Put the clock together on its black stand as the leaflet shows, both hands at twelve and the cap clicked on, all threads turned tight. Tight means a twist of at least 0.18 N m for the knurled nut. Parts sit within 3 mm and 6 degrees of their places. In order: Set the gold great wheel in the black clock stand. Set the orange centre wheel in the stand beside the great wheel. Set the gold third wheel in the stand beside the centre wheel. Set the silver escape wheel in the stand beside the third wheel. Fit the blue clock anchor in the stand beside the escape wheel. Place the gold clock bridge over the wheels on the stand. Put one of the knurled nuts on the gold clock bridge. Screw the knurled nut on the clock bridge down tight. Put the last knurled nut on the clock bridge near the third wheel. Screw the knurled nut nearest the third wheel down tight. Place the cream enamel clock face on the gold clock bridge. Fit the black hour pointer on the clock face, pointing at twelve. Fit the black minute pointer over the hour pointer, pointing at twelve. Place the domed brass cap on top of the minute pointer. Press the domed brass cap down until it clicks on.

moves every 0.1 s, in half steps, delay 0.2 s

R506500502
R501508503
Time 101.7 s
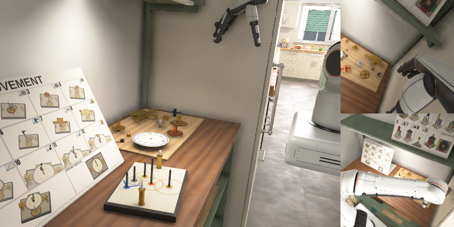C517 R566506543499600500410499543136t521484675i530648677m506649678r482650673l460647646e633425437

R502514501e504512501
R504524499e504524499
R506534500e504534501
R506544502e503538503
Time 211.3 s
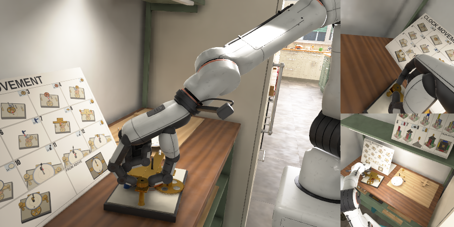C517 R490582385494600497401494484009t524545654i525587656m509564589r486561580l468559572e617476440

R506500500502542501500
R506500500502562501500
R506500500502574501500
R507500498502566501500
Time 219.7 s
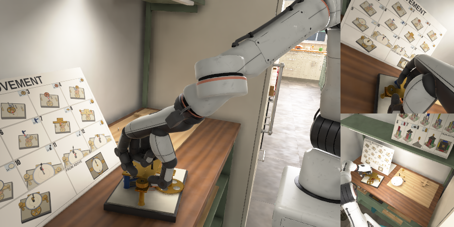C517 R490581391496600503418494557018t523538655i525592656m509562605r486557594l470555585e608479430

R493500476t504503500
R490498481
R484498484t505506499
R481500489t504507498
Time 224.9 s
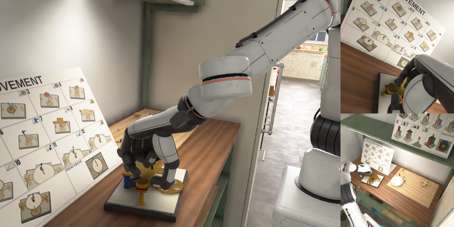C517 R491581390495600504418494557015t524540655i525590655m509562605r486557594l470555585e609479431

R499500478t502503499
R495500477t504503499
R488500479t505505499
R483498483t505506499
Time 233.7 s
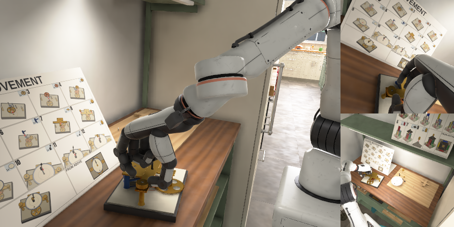C517 R490582389495600504418494557018t521539655i524593656m509562605r486557594l470555585e607479430

R486498480t506504499
R479498486t507506499
R480498491t506508498
R498500487t503507498
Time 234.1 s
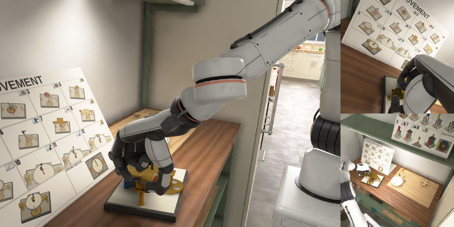C517 R488582384495600504417494556021t524536655i524593656m509562605r486557594l470555585e605480427

R522500478t500505499
R540500478t498500500
R539498484t497497501
R525500500t497497501
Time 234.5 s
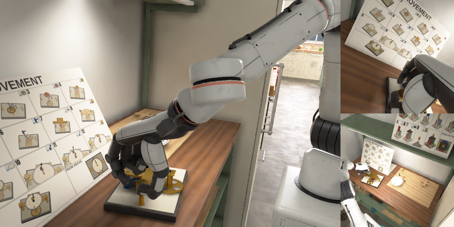C517 R488582381495600504418494557013t528544654i524593656m509562605r486557594l470555585e603481425

R510500514
R508502524t499499500
R512502527500498500500i500498500
R505502527500480500500i499498500
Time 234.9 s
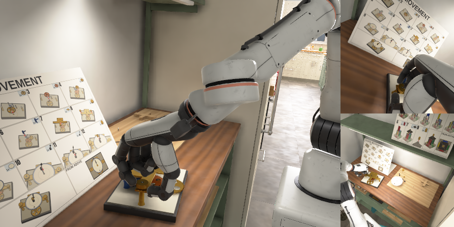C517 R492581381494600504417493556016t524541655i525594657m509562605r486557594l470555585e606480426

R498502525500460500500
R495500515500442500500i499498499
R498500506500428500500
R501498503497434501500i500500499
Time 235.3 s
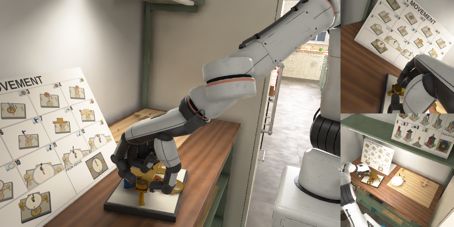C517 R491582385495600503407494537016t524540655i524593657m509562605r486557594l470555585e610478431

R503496503497452503500
R503496503497466503500
R501498503499470502500
R501498503499468502500i500500501
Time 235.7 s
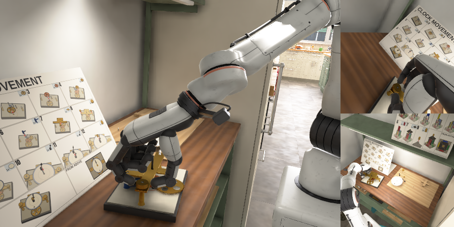C517 R491582385495600500400495495016t524540655i524593656m509562605r486557594l470555585e616476438

R501498503497468501500
R501498504497470501500
R501498503498470499500
R501500503500470500500
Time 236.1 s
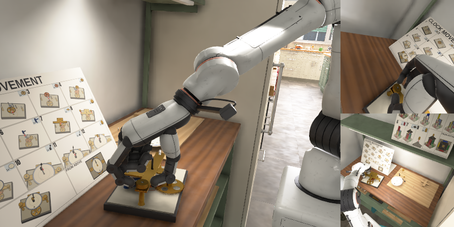C517 R491582385494600499404494471016t524540655i524593657m509562605r486557594l470555585e617476440

R501500503499472502500
R502500501498472499500
R501498503498470499500
R501498503498468499500
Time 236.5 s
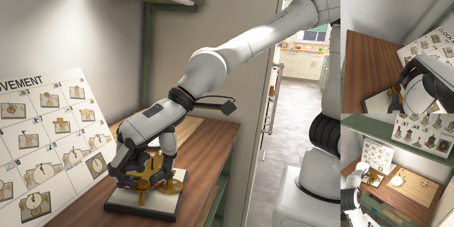C517 R491582385494600498413494451016t524540655i524593657m509562605r486557594l470555585e615476440

R504500501498464499500
R502500501498458499500
R502500501498454499500
R501500503498452499500
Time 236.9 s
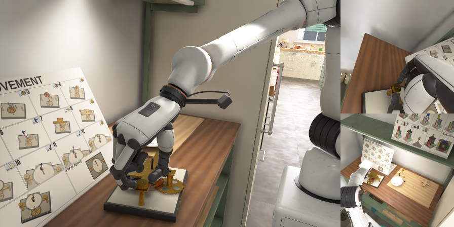C517 R491581385495600497429494430016t524540655i524593657m509562605r486557594l470555585e611477441

R501500503498450499500
R501502503500452500500
R504502501501470498500
hold
